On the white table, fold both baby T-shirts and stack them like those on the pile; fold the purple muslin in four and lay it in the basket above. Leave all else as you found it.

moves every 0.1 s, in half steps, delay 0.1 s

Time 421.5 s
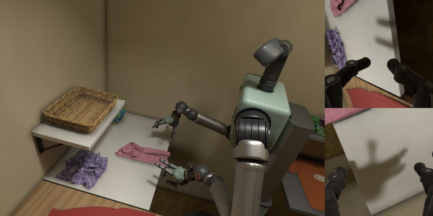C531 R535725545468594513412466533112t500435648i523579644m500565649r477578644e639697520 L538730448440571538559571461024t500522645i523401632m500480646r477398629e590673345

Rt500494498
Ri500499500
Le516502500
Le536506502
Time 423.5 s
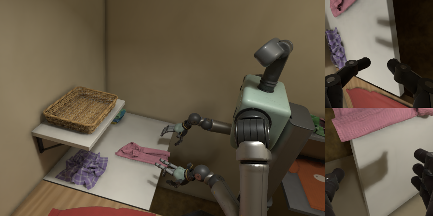C531 R545730532445582514420443520100t500439646i523557647m500557647r477556647e667692518 L538730448440571538559571461024t500522645i523401632m500480646r477398629e600675346

R534528450505490525500t500507500i500489500m500489500r500489500
R531540445505494525500t500508500i500489500m500489500r500488500
R529548442504496523500t500509500i500489500m500489500r500495500
R525548444504496523500t500510500i500495500m500495500r500495500
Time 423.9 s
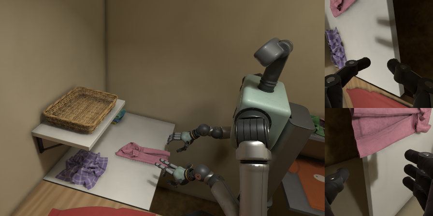C531 R551736522430570512431429513080t500446645i523543647m500544647r477543647e682686517 L539730448440571538559571461024t500522645i523401632m500480646r477398629e600675346

R527550443504496523500t500510500i500496500m500495500r500496500
R525550444504494523500t500510500
R518534459503496517500t500499500m500499500r500499500
R509514483t500508499i500494499m500494499r500493499
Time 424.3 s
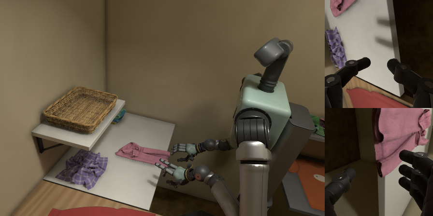C531 R557747509419557512443418508063t500457645i523537647m500537647r477537647e688682512 L538730448440571538559571461024t500522645i523401632m500480646r477398629e600675346

Rt500502500i500499500m500499500r500499500
Rt500505500
hold
hold
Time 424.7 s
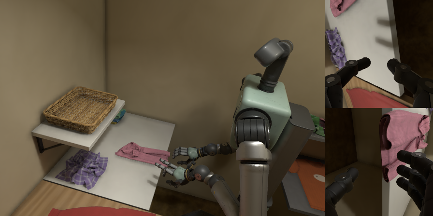C531 R558749507417555512446416507056t500461645i523535647m500535646r477535647e688682511 L538730448440571538559571461024t500522645i523401632m500480646r477398629e600675346

Rm500501500
R499498503
hold
hold
R488506503i500501500m500501500r500501500
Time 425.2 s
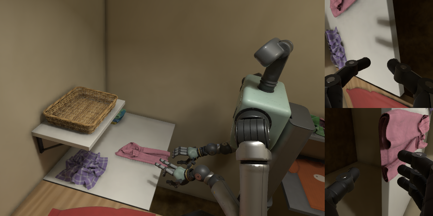C531 R557749507417555512446416507056t500462645i523535647m500536646r477536647e688682511 L539730448440571538559571461024t500522645i523401632m500480646r477398629e600675346

R476514502t500496500i500505500m500505500r500504500
R473516502499502503500r500505500
R474516503t500496500i500504500m500504500
R474516503500502500500
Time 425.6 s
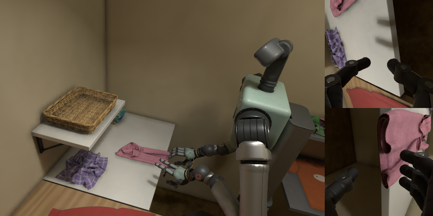C531 R553751508417554512447416508062t500459645i523539647m500539646r477539647e684685511 L538730448440571538559571461024t500522645i523401632m500480646r477398629e600675346

R474514503
R471508503i500501500
R469502506
R466498506
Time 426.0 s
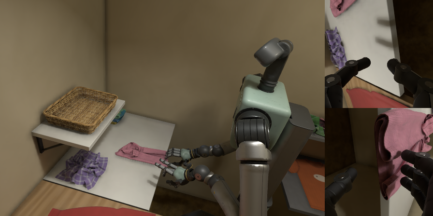C531 R546754508417554513447416508065t500458645i523540647m500540646r477540647e678688510 L538730448440571538559571461024t500522645i523401632m500480646r477398629e600675346

R465496507
R466498506
R469498506
R481498504
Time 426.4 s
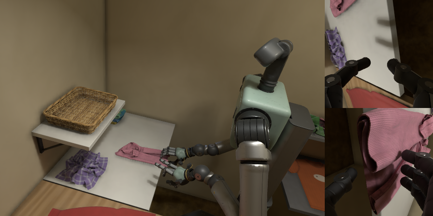C531 R539754510417554513447416508065t500458645i523541647m500540646r477540647e672690510 L538730448440571538559571461024t500522645i523401632m500480646r477398629e600675346

hold
hold
hold
hold
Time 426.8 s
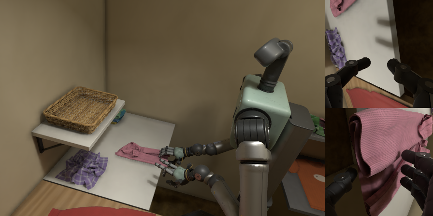C531 R537753510417554513447416508065t500458645i523541647m500540646r477540647e670691510 L538730448440571538559571461024t500522645i523401632m500480646r477398629e600675346

hold
hold
R503500501
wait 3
R501496502t500503500i500497500m500496500r500497500
R501494502t500505500i500495500m500495500r500495500
R503494501m500495500
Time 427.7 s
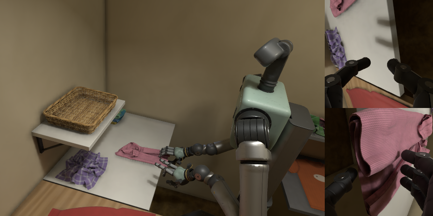C531 R537753510417554513447416508062t500459645i523540647m500539646r477539647e670691510 L538730448440571538559571461024t500522645i523401632m500480646r477398629e600675346

R504494500t500505500i500495500m500495500r500495500
R504492500t500505500i500495500m500495500r500495500
R504490500t500505500i500495500m500495500r500495500
R504490500t500505500i500495500m500495500r500495500
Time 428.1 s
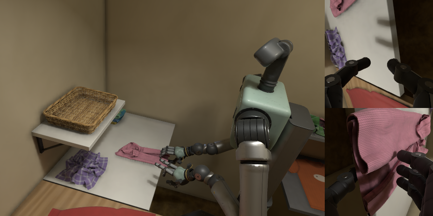C531 R538752510417554513447416508051t500464645i523534647m500533647r477534647e671691510 L538730448440571538559571461024t500522645i523401632m500480646r477398629e600675346

R504492500t500506500i500495500m500495500r500495500
R504492500t500506500i500495500m500495500r500495500
R504492500t500506500i500494500m500495500r500495500
R504494500t500506500i500494500m500495500r500495500
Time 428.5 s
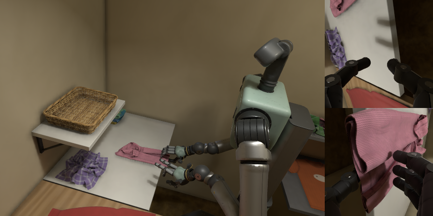C531 R538750510417554513447416508040t500470645i523528647m500527647r477528647e672690510 L538730448440571538559571461024t500522645i523401632m500480646r477398629e600675346

R504494500t500506500i500494500m500495500r500495500
R505496501t500506500i500494500m500495500r500495500
R505500501t500506500i500494500m500495500r500495500
R504502500t500506500i500494500m500495500r500495500
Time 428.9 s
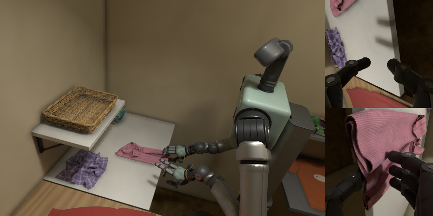C531 R539749510417554513447416508027t500476645i523521647m500522647r477522647e673690510 L538730448440571538559571461024t500522645i523401632m500480646r477398629e600675346

R504502500t500506500i500494500m500495500r500495500
R504504500t500506500i500494500m500495500r500495500
R504504500t500506500i500494500m500495500r500495500
R506504499t500506500i500494500m500495500r500495500
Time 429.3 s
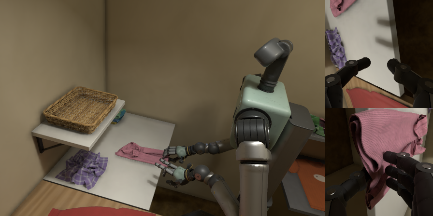C531 R540750510417554513447416508015t500483645i523514647m500516647r477516647e673690510 L538730448440571538559571461024t500522645i523401632m500480646r477398629e600675346

R506504499t500506500i500494500m500495500r500495500
R504504500t500506500i500494500m500495500r500495500
R504504500t500506500i500494500m500495500r500494500
Rt500506500i500493500m500495500r500494500
